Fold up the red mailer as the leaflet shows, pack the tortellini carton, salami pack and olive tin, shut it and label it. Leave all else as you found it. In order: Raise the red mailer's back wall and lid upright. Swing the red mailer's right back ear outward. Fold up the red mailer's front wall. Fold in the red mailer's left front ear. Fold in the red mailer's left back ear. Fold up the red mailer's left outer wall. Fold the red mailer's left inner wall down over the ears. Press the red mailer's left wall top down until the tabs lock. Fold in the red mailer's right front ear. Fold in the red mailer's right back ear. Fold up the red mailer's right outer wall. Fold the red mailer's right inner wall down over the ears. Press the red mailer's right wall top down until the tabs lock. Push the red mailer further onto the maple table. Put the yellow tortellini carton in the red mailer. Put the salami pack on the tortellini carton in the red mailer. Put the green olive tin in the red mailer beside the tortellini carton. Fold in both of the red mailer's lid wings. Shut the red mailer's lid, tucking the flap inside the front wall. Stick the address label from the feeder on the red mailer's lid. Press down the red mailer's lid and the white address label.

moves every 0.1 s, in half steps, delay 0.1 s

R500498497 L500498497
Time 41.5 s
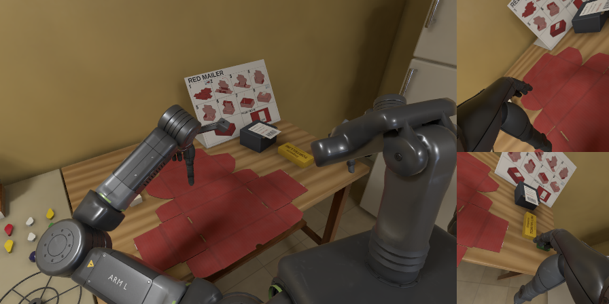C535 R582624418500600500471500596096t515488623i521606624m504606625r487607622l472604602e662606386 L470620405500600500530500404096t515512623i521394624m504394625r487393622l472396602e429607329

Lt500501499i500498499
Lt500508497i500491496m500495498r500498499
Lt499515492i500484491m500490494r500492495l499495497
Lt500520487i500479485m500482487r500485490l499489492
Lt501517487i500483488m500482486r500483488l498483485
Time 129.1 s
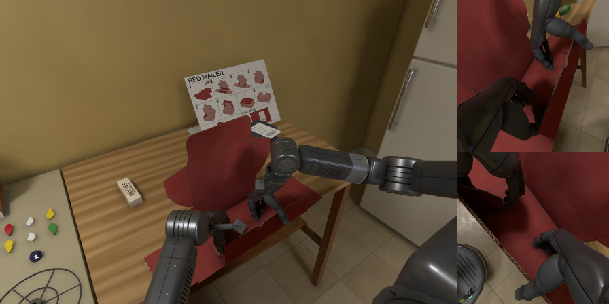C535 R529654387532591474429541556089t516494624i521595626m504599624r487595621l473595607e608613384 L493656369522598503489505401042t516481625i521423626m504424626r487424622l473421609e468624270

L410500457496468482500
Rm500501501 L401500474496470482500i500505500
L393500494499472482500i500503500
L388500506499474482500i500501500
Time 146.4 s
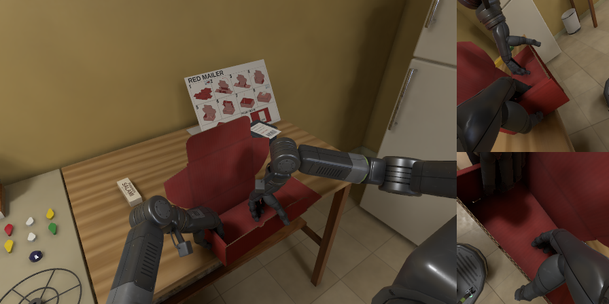C535 R529654387533591474428542556089t515493624i521594626m504599624r487595621l473595607e608613384 L487655369512599509420515442007t520464624i530442625m505441624r488441621l473439609e462614277

Lt500501499i501498499m500498499r500496500l500497500
Lt498506500i499495499m500494500r500493500l500494500
Lt497513501i494487500m500488501r500489501l500490500
Lt497513501i493487501r500490501l500489500
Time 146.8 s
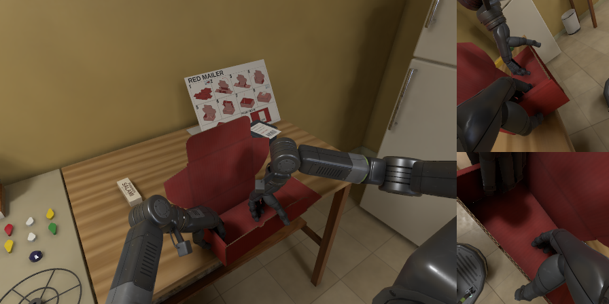C535 R529654387533591474429542556089t515493624i521594626m504599624r487595621l473595607e608613384 L487655369512599509420515442020t518470624i529435624m504435624r487433621l473432609e461614277

Lt497509501i495492501r500494501
Li496498500r500498500
Li497500500m500499500
L501498501
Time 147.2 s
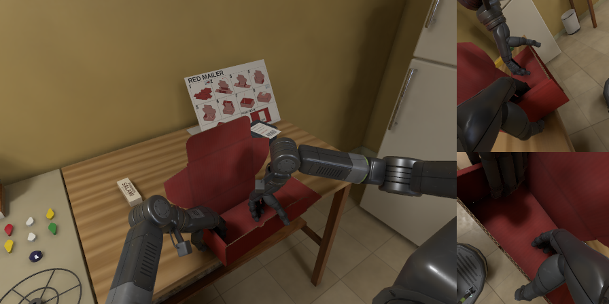C535 R529654387533591474429542556089t515493624i521594626m504599624r487595621l473595607e608613384 L487655369512599509420515442036t515479625i522427625m504428625r487427622l473425609e461614277

L501486501
L503470503
L501448504494500506500
L499434507489500514500
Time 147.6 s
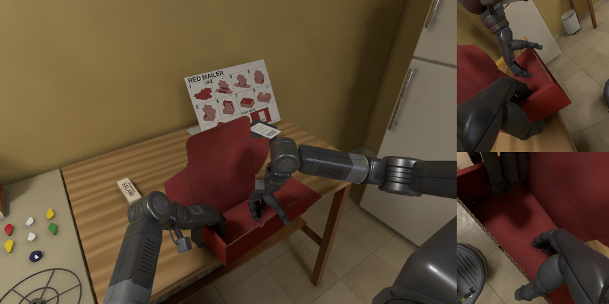C535 R529654387533591474429542556089t515493624i521594626m504599624r487595621l473595607e608613384 L487649369511599507420513442037t515479625i521427625m504428625r487427621l473425609e460612278

L487430504487500518500
L477442500489500517500
L477474497493500510500
L482506496
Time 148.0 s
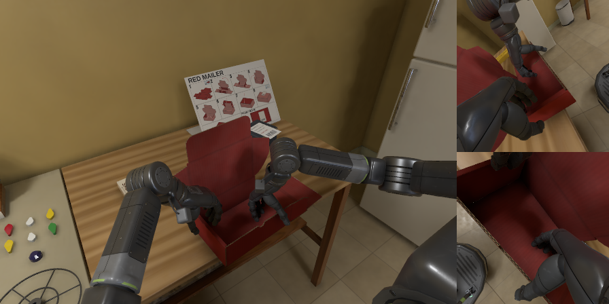C535 R529654387533591474428542556089t515493624i521594626m504599624r487595621l473595607e608613384 L483638369500600500419500441037t515479625i521427625m504428625r487427621l473425609e457606282

L490518496
L499516499
L500518500
L500522500m499499501
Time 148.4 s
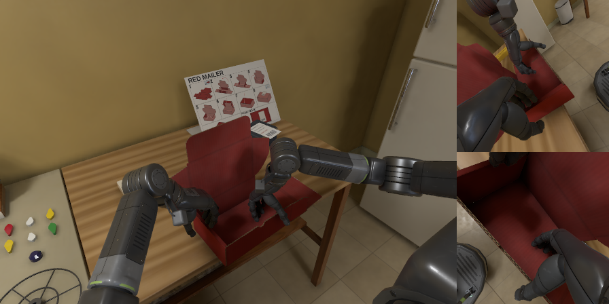C535 R529654387533591474428542556089t515493624i521595626m504599624r487595621l473595607e608613384 L481640369500600501419501441036t515479625i521427625m505429624r487427621l473425609e457606282

L499528499
L497530497m499498503
L494528497m499497504
Rt500502500i500501499m500499501r500498500l500499500 L494526497m499496505
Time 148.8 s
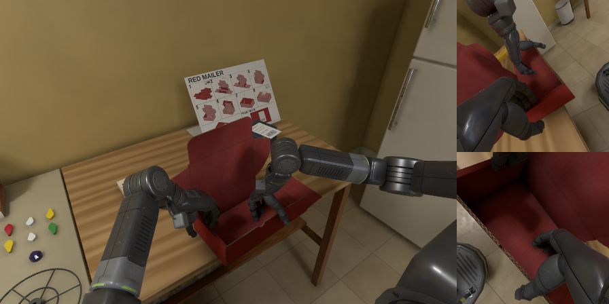C535 R529654387533591474428542556089t515494624i521596626m504600624r487595621l473595607e608613384 L482641369501600502419502442035t515479625i521427625m504430622r487427621l473425609e457607282

Rl500499501 Lm499495505
Rm500498501
Lm499493506
hold
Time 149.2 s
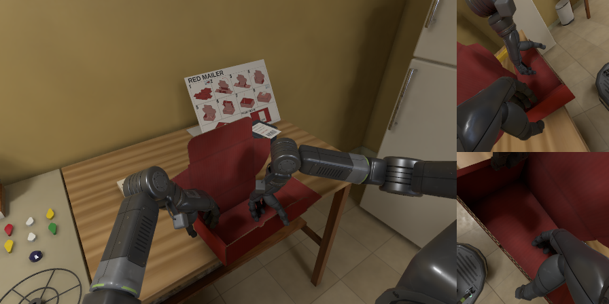C535 R529654387533591474429542556087t516495624i522596625m504600624r487593621l473593608e608613384 L482641369501600502419502442035t515479625i521427625m504430622r487427621l473425609e457607281

L494522497t500503500i500497500m499488507r500497500l500497500
R509514497 L494500494494494503500t500508500i500492500m499481506r500491500l500493500e493488496
R510510496 L496478493494492503500t500514500i500487500m499476505r500486500l500486500
R516508487 L511476497496494501500t500517500i500484500m500475499r500484500l500485499
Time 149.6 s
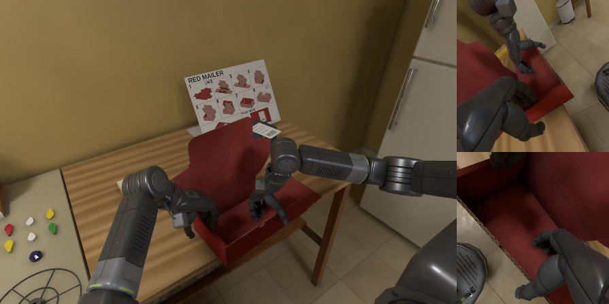C535 R529654387533590474429543556087t516495624i521596625m504599624r487593621l473592608e608613384 L481639368500600500421500439055t515487625i521419625m503413629r487418622l473416610e456605280

R523508480 L525492497t500518500i500483500m501486497r500484500l500487497
R527508473t500491498i500510498m500509500r500516499l499514493 L528514497500500506500t500518499i500484500m501490497r500483500l499487494
R528508472t499497500i500502501m500503501r500508500l499507497 L523528497503500511500t500515498i500487499m500492498r500488499l499487493
R520510478t500493499i500505500m500508501r500508500l499510495 L518536499504502513500i500491498r500491499
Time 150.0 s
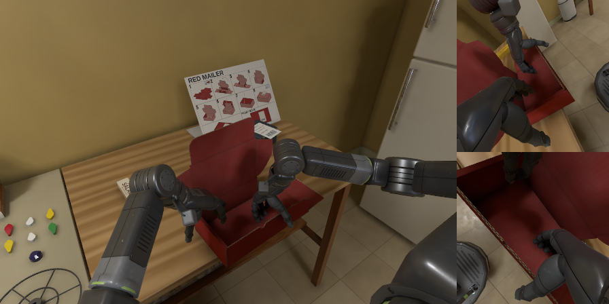C535 R532654384533591473429543556096t515490623i521605624m504605624r487603621l472601604e611614383 L485641367496600500421497439096t515509624i521397625m504396626r487398622l472400605e457606280

Rt500496499i500504500m500505501r500505499l500505497 L516538502504502513500r500494499l500495497
Rm500506501l500505497 L516536504504500513500l499496498
Rt500498499m501506500 L517532509504500513500
Rm501507500 L515528510503500511500
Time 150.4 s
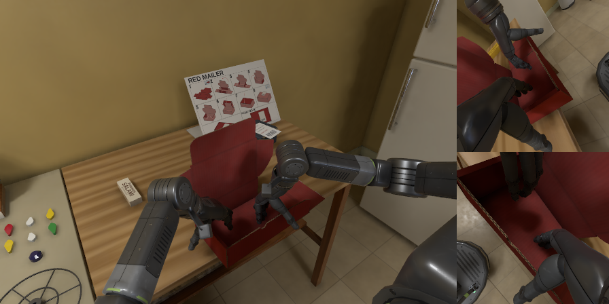C535 R533653383533591474429542557096t515486622i521607624m503606624r487608620l472606601e611614383 L488649369487599503421491439096t515513623i521394624m504393625r487392621l472396602e459609280

Ri500501499 L514526509501500507500
Rm501507500 L510524507501498504500
Rm502508500 L507520507501496501500
L504518507500496500500
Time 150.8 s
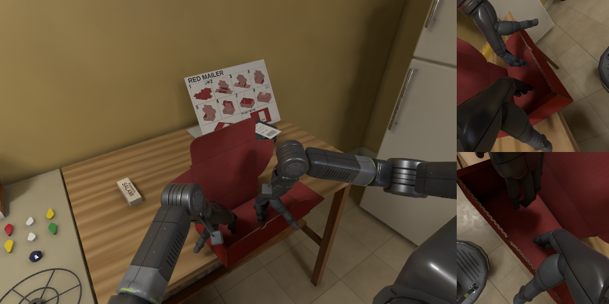C535 R533653383533591474429542557096t515485622i521604625m503606624r487608620l472606601e611614383 L490655370483598504423489438096t515513623i521394624m504393625r487392621l472395602e461611281

L504518507500496500500
Rm502509499 L503520506
L501522501
L500524500
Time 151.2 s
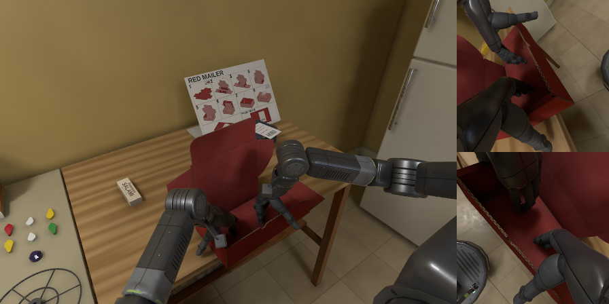C535 R533653383533591474429542557096t515485622i521604625m504607624r487608620l472606601e611614383 L491658372483599504424490436096t515513623i521394624m504394625r487392621l472395602e462613282

Rm502509499 L499532499m500499500
L497532497m500498500
Rm502508500
hold
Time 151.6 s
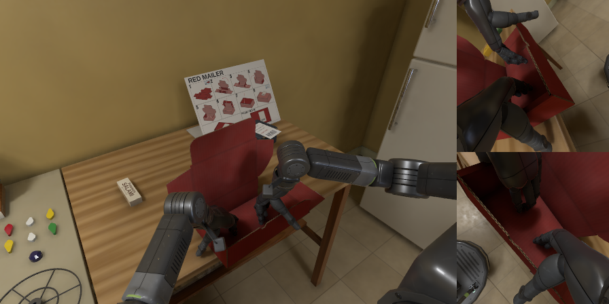C535 R533653382533591474430542557096t515485622i521604625m503609624r487608620l472606601e611614383 L491659372485599507423492436096t515514622i521393624m504393624r487392621l472395602e462613281

Lm500498501
Rm503508499 Li499499499
Rm503508499 Lm500497502
hold
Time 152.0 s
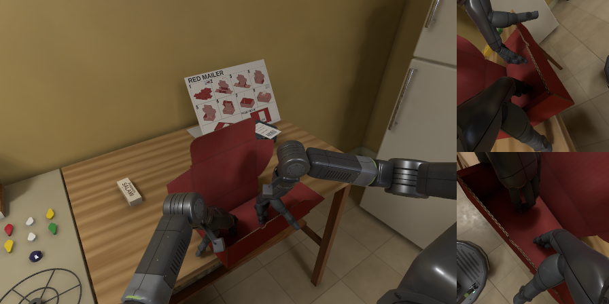C535 R533653382533591474430542557096t515486622i521604625m503608624r487608620l472606601e611614383 L491659372485599507423493436096t515514622i521394624m504394624r487392621l472395602e462613281

hold
Li500497498
Rm503508499 Li501496497m500496501
Li501496497
Lt501498500i501494497m500495501
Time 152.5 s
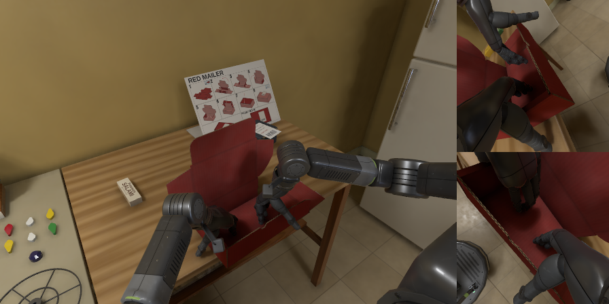C535 R533653382533591474430542557096t515486622i521604625m504608624r487608620l472606601e611614383 L491659372486599508423494436096t515514622i521395624m504394624r487392621l472395602e462613280

Li501493496
Li501492496
Li500492495m499494501
Lt500501500i500495497
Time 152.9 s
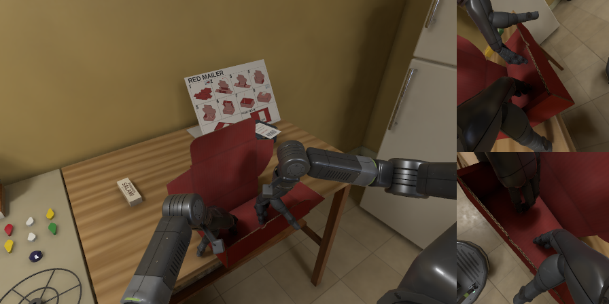C535 R533653382533591474430542557096t515486622i521604625m504608624r487608620l472606601e611614383 L491659372486599508423494436096t516512622i521391623m504394624r487392621l472395602e462613280

Rm504508499 Li500501500
Li500502501m499493501
Rt500502501i500501500m503504500r500501500l500498501 Li500501500
R503508497t500508503i500494501m501494501r500496501l500494504 Lt499500501
